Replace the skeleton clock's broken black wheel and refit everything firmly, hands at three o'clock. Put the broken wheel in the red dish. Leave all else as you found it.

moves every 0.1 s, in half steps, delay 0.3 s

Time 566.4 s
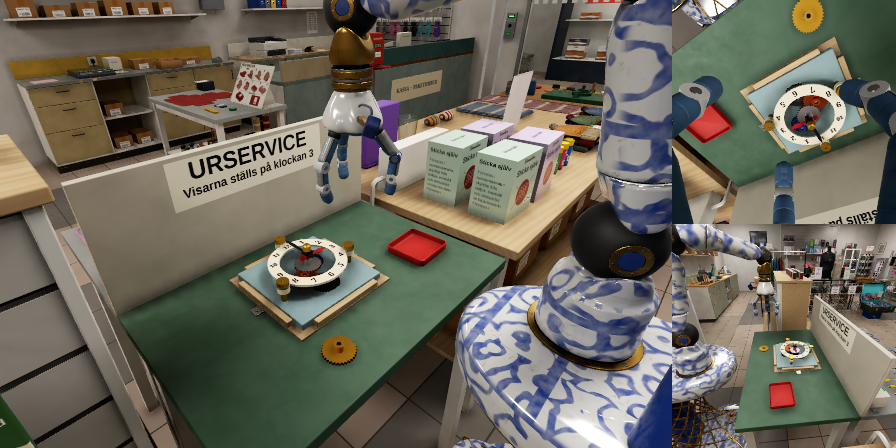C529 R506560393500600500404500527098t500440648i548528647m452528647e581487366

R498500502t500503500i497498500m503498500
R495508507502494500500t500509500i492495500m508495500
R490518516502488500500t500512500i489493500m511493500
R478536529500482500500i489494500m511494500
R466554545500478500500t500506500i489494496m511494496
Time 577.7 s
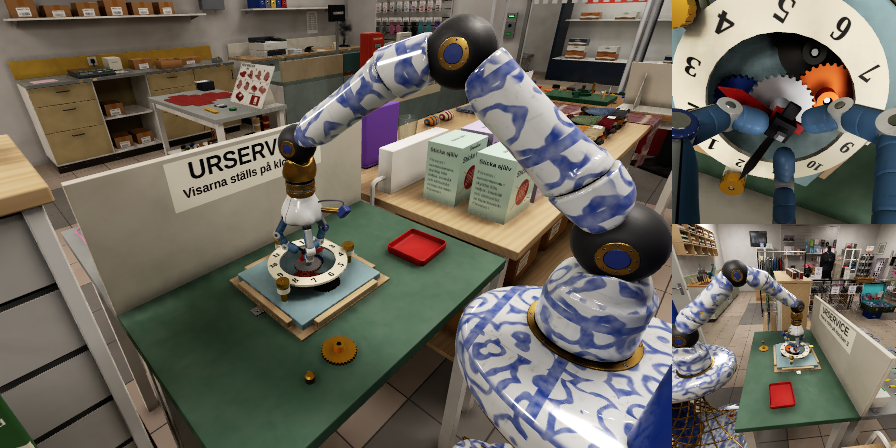C529 R480615425499600499430499428029t500479633i520511633m480512633e543513394

Rt500499500i500499500m505498500
Rt500498499m505498500
Rt500503498i495497497m503498498
R502498500t500510494i487493491m510494491
Rt500513493i483491488m514492488
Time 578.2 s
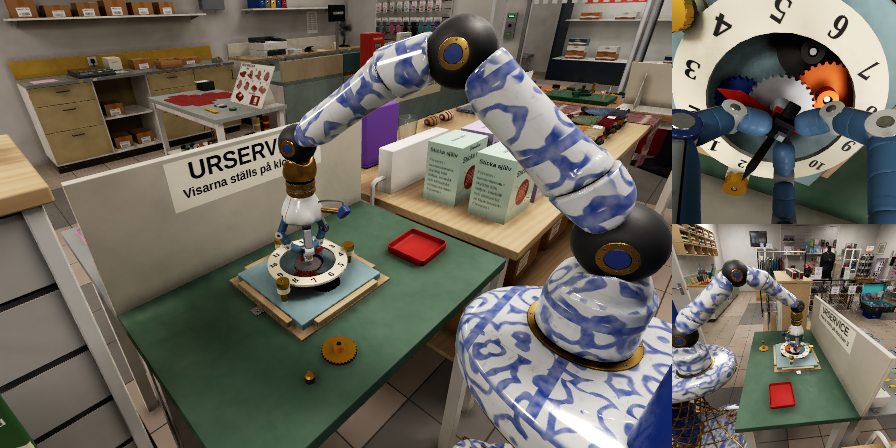C529 R480615425499600499428499430020t500481634i515509633m485509633e543513394

Ri485491489
R500498500
hold
R500496500
R500492500
R500488500t500512493i484490488m515492489
R500486500t500513491i483489486m517491487
R500486500t500515489i481489484m518490485
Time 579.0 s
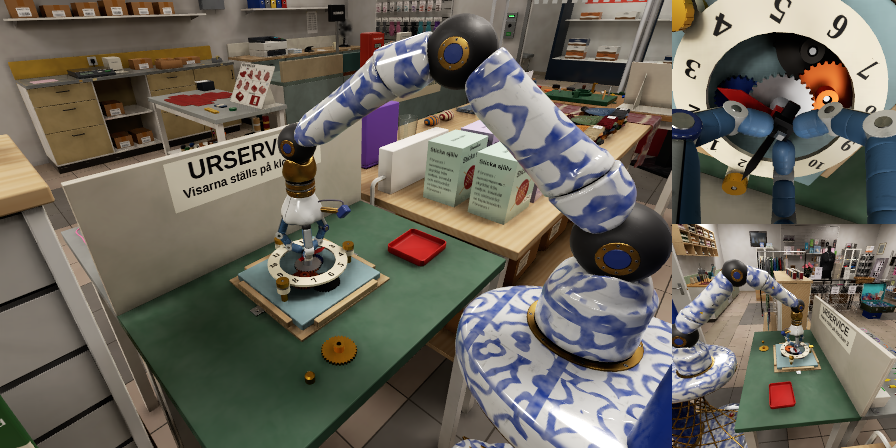C529 R480615425499600499428499430017t500482632i514508632m487507632e543513394

R500484500t500516487i480488482m519490483
R500482502
R500480502
hold
hold
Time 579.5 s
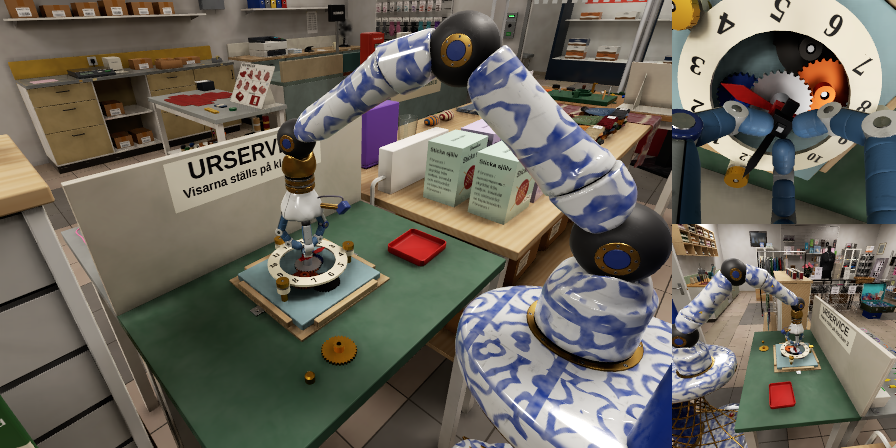C529 R480613424499600499429499430016t500482633i514508633m487507632e544512394

R502498500
hold
R500498498
R495486493
R487476480500502500500m519490484
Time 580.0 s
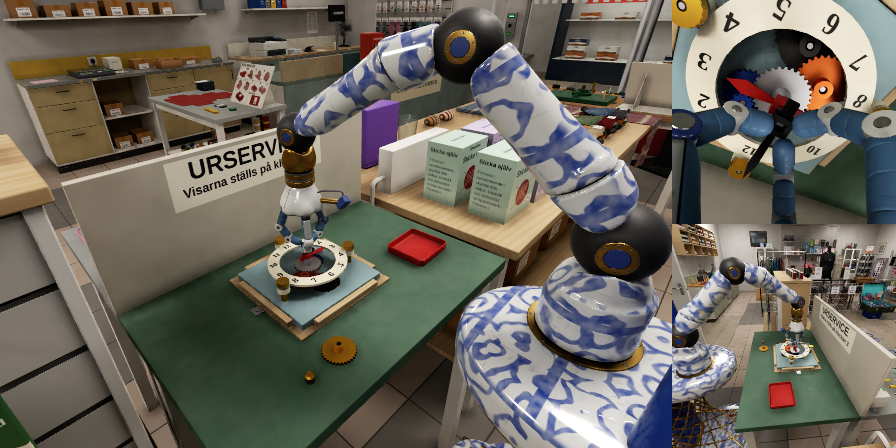C529 R480610425499600499429499430016t500482633i514508633m487507632e545511393

R470474456
R452478434
R442490419t500514489i482489485m517492487
R439498412502500500500t500511491i485491488m514494490
R437506410
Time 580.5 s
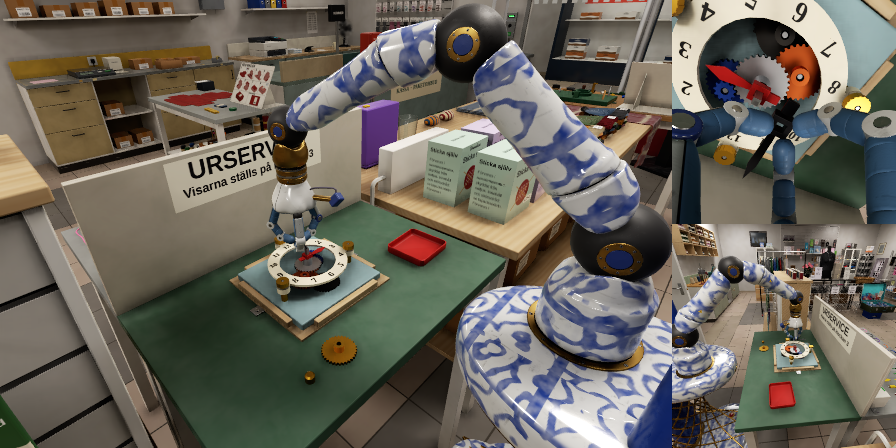C529 R476605418499600499428499431016t500482633i514508633m487507632e544510391

R437514410
R440528415
R445542421t500512491i484491487
R452560430
R462576443t500514490i483490485m516492488
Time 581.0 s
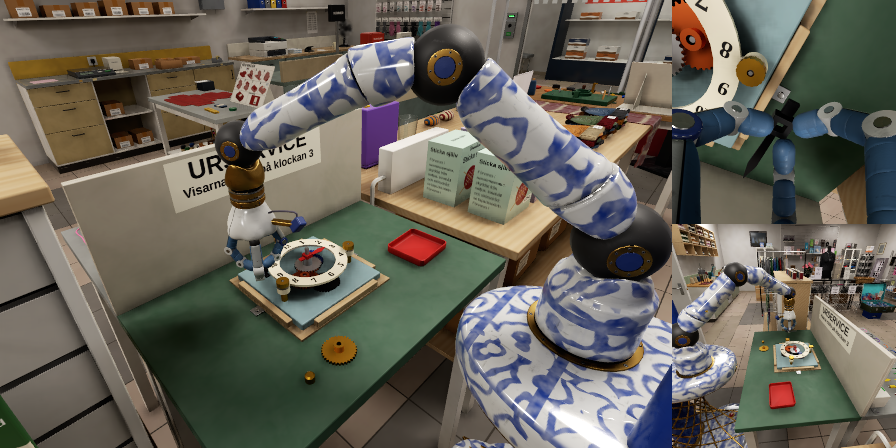C529 R459606395500600500428500431016t500482633i514508633m487507632e535515381

R477586465500502502500t500515488i481488483m518491485
R490582485t500516488i480488482m519491485
R497560496
R500538500
R502524500t500514489i482489484m517492487
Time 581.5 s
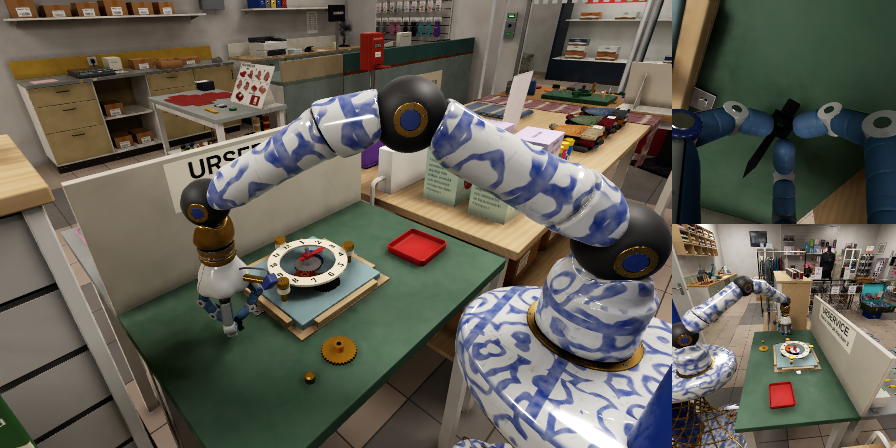C529 R449625380500600500427500431016t500482633i514509633m487507632e523529374

R502518502t500511491i485491488m513494491
hold
Rt500512491i484490487m515494490
Rt500514490i483489485m516492488
Rt500515489i481488483m518491486
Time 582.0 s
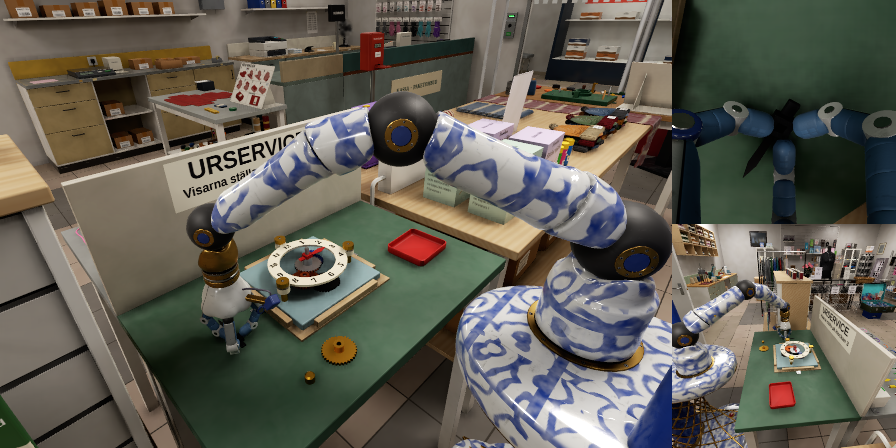C529 R449633379499600500427499432016t500483632i514509633m487508632e520534374

Rt500511492i485491488m514493490
Rt500503498i495497497m505498498
R500504502t500499500i501500500m499500500
Rt500498500i501501500m499501500
Rt500497500i502501500m498501500
R502502500t500497500i503502500m497502500
Rt500494500i506503500m493504500
Rt500492500i509505500m490505500
R500494500
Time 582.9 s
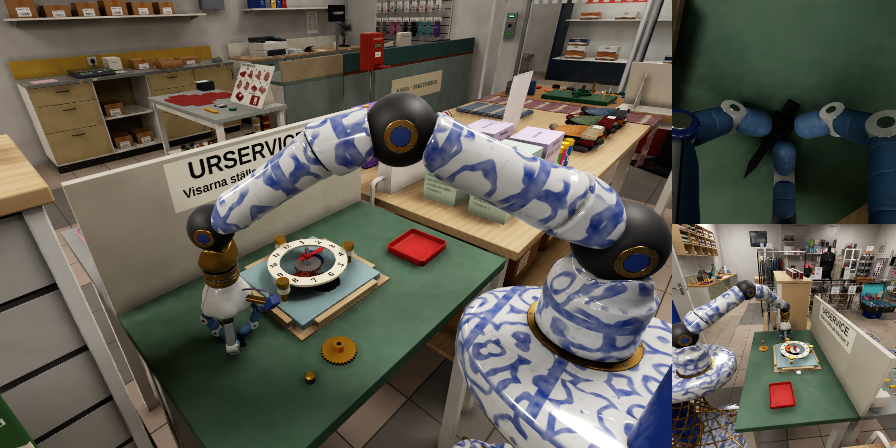C529 R449634380499600500427499432019t500481632i515509632m486508632e520534375

R500478502500502500500i505502500
R503458506500508500500i502500500
R513432518500526500500
R525416537500546500500
R540418559500562500500
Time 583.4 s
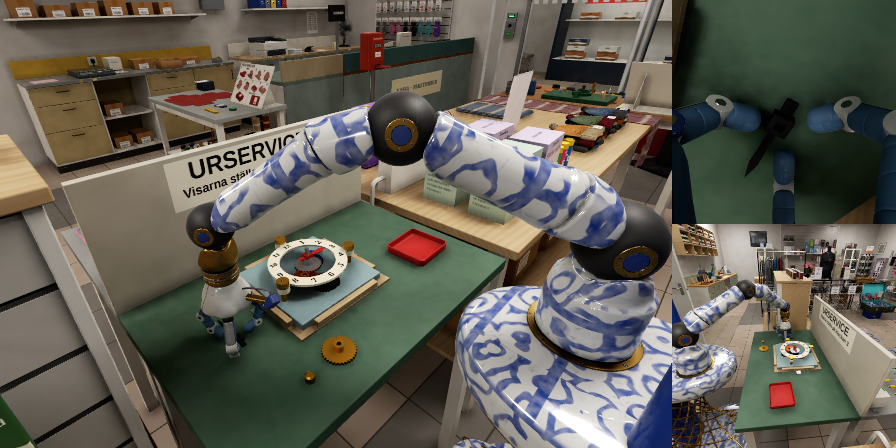C529 R449632380499600500427500432039t500472632i524514632m476513632e521533374

R553434577500572500500e542444510
R561450588498578500500e540450515
R564462594498578500500
R566474598500580498500
R568484598500580498500
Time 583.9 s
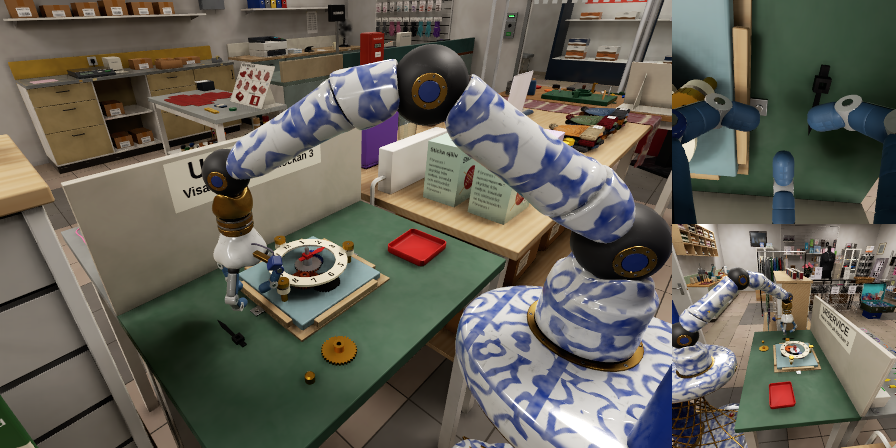C529 R457613392499600501404499471040t500472632i524514632m475514632e530519376

R566494594500582500500
R558504585500578500500
R540514557500562500500
R523522531500542498500
R508530511500522500500
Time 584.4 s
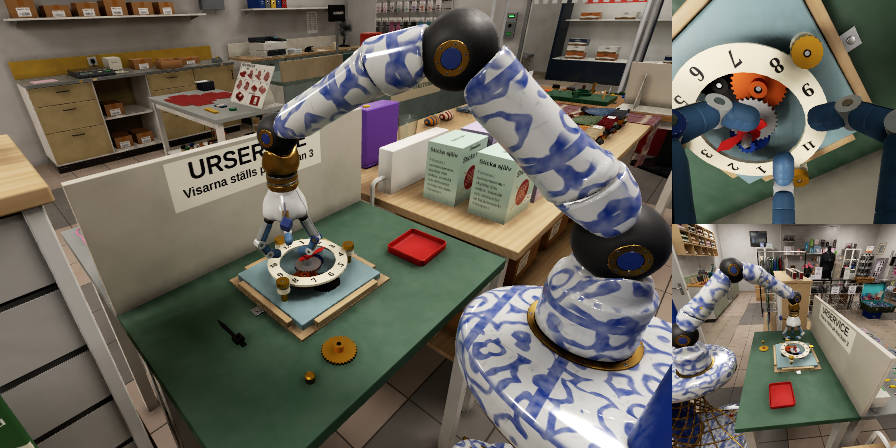C529 R473607415499600500407499537040t500472632i524514632m475514632e539511382

R501536504
R500534500
R500526498
R502514498
hold
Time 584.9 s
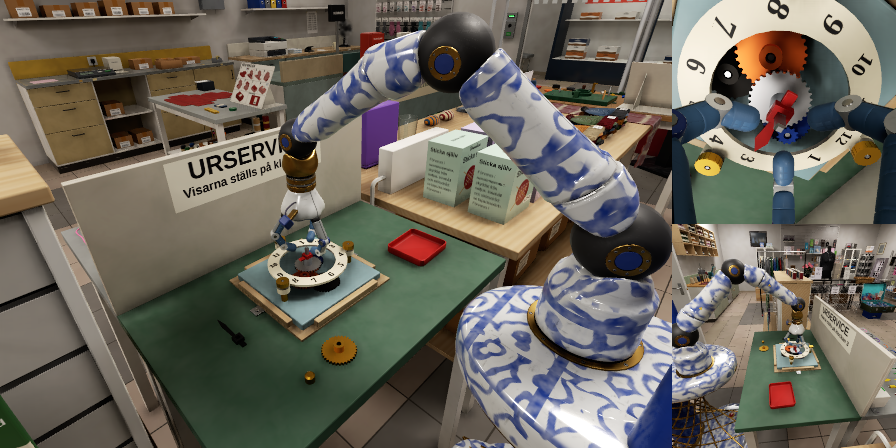C529 R480614426499600499431500572040t500472632i524514632m475514632e538513385

hold
Rt500502500
R500500502500496498500t500506500i496498500m504498500
R498500502500492498500
Ri496498500m504498500
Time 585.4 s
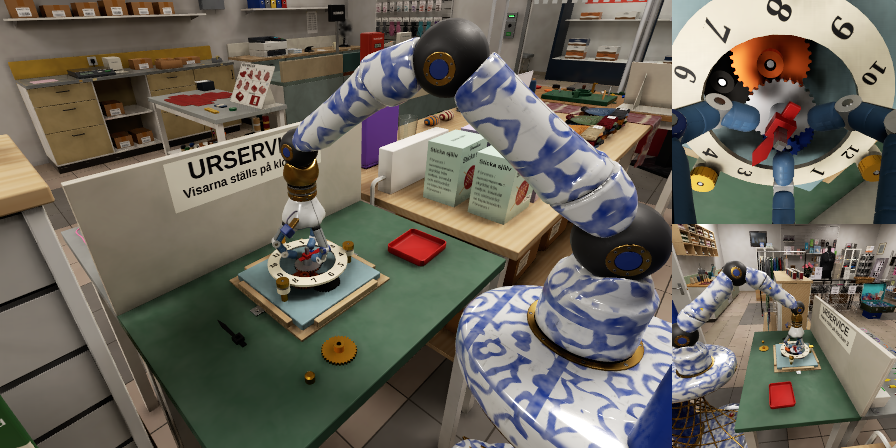C529 R480617426498600499431499572040t500472632i524514632m475514632e537514385

R500498500500502500500t500502500i496498500m504498500
R502498500500506500500t500502500i496498500m504498500
R500500500t500503500i496498500m504498500
Rt500503500i496498500m504498500
Rt500503500i496498500m504498500
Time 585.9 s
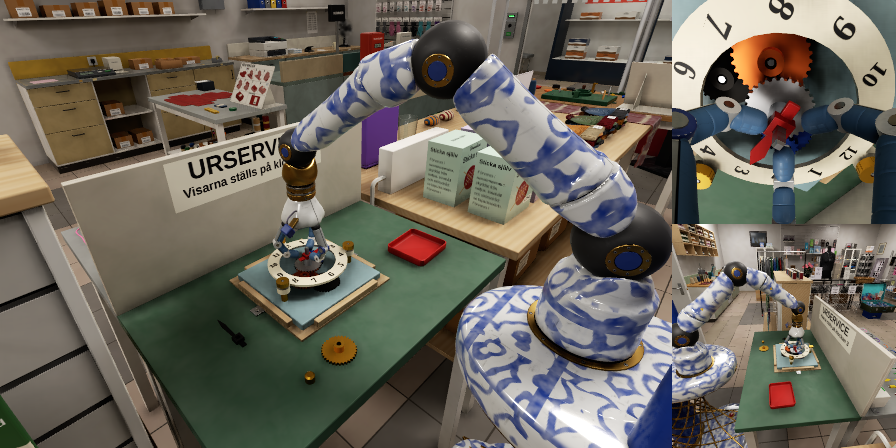C529 R480617426499600499429500571029t500478632i519511632m480511632e537515386

Rt500498500i496498500m504498500
R500498500i496497500m504498500
Rt500500499i500499500m499500500
Rt500508497i492495494m508496495
R502498500t500513493i485491487m515492488
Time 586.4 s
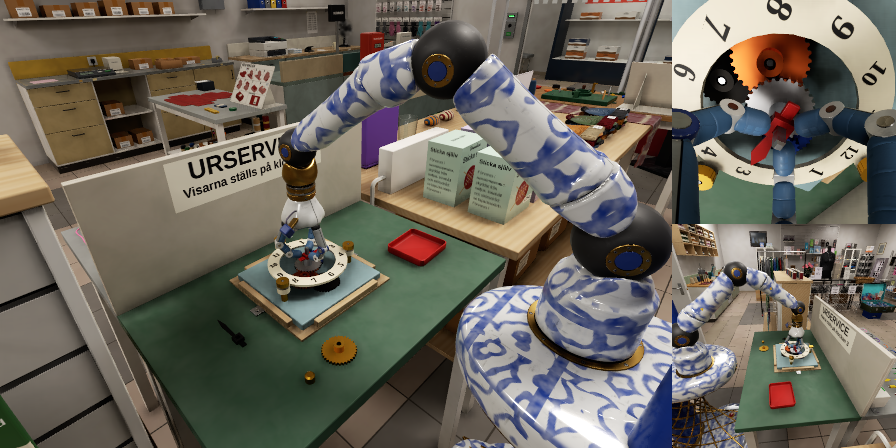C529 R480617426499600499430500571020t500479633i515509633m486508633e537515386

Rt500516490i480489482m519489483
Rt500513492i483490486m516490487
Rt500510494i486492489m513492490
R500494500
R500490500
R500486500t500511493i485491489m514491489
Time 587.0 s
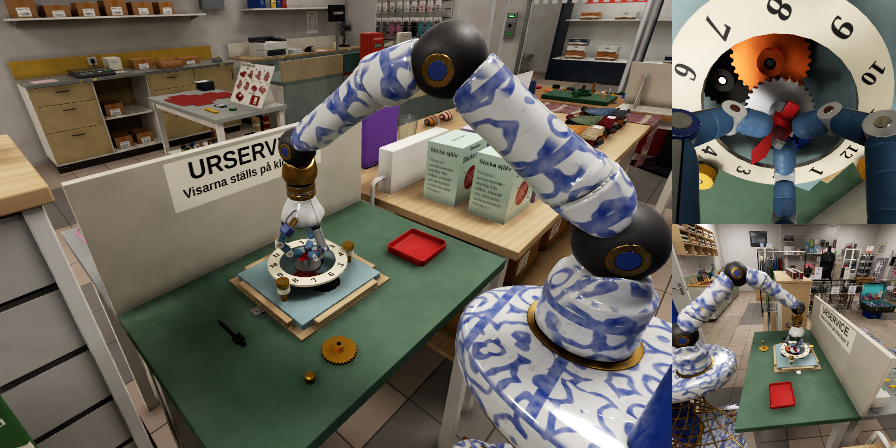C529 R480617426499600499430500571017t500482632i514508632m487508632e537514386

R500484500i485491488
R500484500t500513490i483490486m516490486
R502484500t500515489i481489484m518489484
R502480500
R500480500
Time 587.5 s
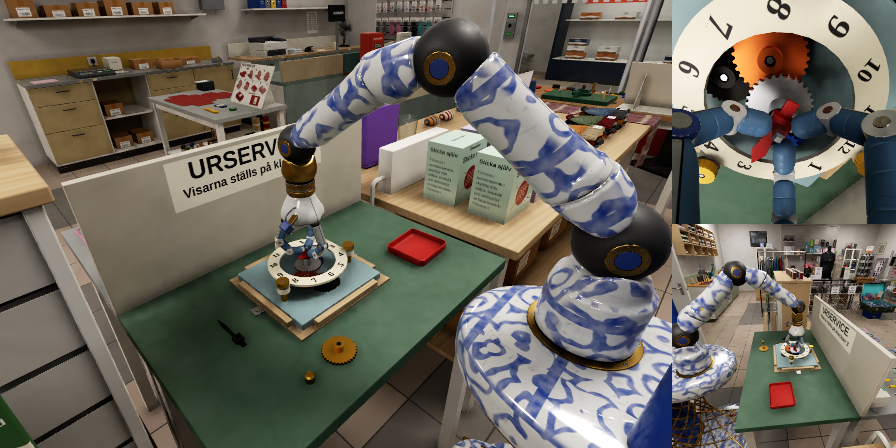C529 R480615426500600499430500571016t500481633i513508632m487507632e538514385

R500484500
R500486500
R500486500
R500488500
hold
